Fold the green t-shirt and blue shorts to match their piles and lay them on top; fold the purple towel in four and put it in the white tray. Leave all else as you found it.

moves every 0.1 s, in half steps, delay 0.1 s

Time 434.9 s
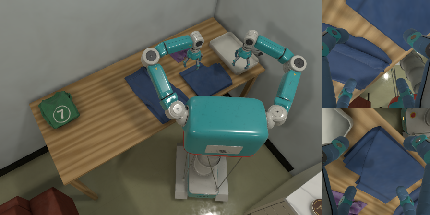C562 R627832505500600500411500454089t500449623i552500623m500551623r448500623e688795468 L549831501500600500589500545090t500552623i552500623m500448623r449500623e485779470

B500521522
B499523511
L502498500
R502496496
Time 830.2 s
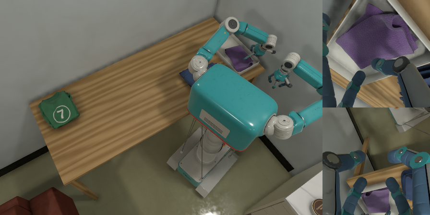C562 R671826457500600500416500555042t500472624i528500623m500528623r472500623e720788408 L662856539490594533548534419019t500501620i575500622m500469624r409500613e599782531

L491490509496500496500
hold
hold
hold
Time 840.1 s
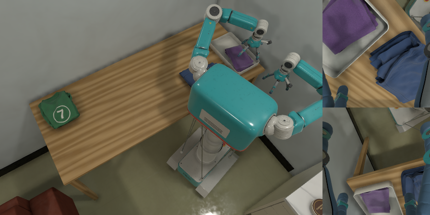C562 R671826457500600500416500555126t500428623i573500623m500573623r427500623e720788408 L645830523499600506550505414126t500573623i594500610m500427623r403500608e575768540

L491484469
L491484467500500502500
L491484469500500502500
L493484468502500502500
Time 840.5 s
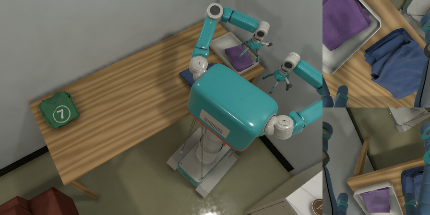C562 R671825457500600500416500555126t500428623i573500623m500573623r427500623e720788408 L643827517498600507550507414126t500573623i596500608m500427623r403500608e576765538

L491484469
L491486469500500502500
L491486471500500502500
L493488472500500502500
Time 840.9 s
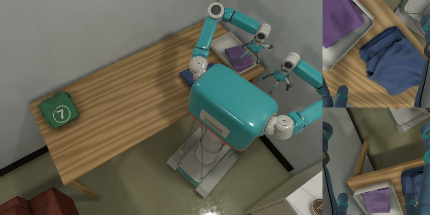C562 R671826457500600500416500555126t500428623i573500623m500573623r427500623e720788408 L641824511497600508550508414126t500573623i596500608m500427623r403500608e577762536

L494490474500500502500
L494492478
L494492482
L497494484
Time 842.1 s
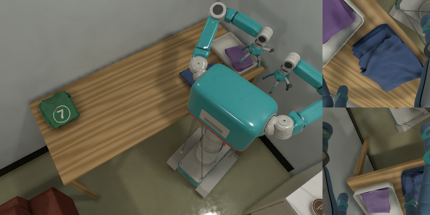C562 R671826457500600500416500555126t500428623i573500623m500573623r427500623e720788408 L639822503495600508550510414126t500573623i596500608m500427623r403500608e579760534

hold
hold
hold
hold
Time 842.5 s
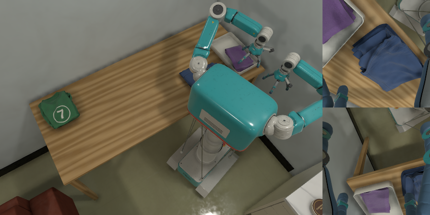C562 R671826457500600500416500555126t500428623i573500623m500573623r427500623e720788408 L639822503495600508550510414126t500573623i596500608m500427623r403500608e579760534

done
